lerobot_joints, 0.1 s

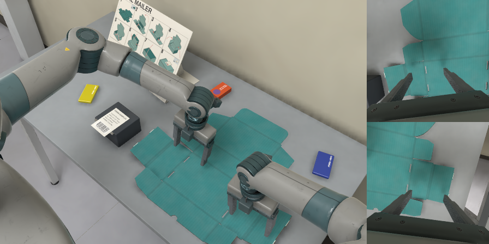R joints 88 36 -116 111 74 -68 76, 548 -193 66, 5 -5 -100, 5 -100 6, 104. L joints 83 19 -108 87 81 -76 73, 626 98 58, 0 12 -99, 4 -99 -12, 104. Torso joints 781. Base. Camera 70 -372 1038, 49 44 -75, 66 -75 -1
{"right_j1.pos": 88.2, "right_j2.pos": 36.2, "right_j3.pos": -115.7, "right_j4.pos": 111.0, "right_j5.pos": 74.0, "right_j6.pos": -68.1, "right_j7.pos": 76.1, "right_grip.pos": 81, "left_j1.pos": 83.1, "left_j2.pos": 19.4, "left_j3.pos": -107.7, "left_j4.pos": 86.9, "left_j5.pos": 81.3, "left_j6.pos": -76.1, "left_j7.pos": 72.9, "left_grip.pos": 81, "t1.pos": 781.5, "forward.pos": 0.0, "left.pos": 0.0, "turn_left.pos": 0.0}

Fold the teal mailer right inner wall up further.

{"right_j1.pos": 87.1, "right_j2.pos": 42.8, "right_j3.pos": -112.4, "right_j4.pos": 100.0, "right_j5.pos": 86.7, "right_j6.pos": -60.8, "right_j7.pos": 54.7, "right_grip.pos": 81, "left_j1.pos": 81.6, "left_j2.pos": 21.5, "left_j3.pos": -106.2, "left_j4.pos": 95.1, "left_j5.pos": 79.9, "left_j6.pos": -71.9, "left_j7.pos": 78.9, "left_grip.pos": 81, "t1.pos": 780.4, "forward.pos": 0.1, "left.pos": 0.0, "turn_left.pos": 0.0}
